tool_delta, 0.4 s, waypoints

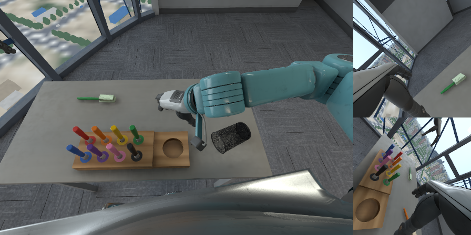R 2 405 246, 11 98 19, -86 0 52, 96, tips 15 -10 124, 21 104 125, 4 104 125. L -493 308 349, 0 99 14, 1 14 -99, 96, tips 15 12 123, 21 -106 124, 4 -106 125. Base. Head -10 60. Camera 616, 0 86 51, 100 0 0

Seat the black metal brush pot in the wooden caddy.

R500500500500500500499t500500500i500499500m500500500 L500500500500500500500 B525497364
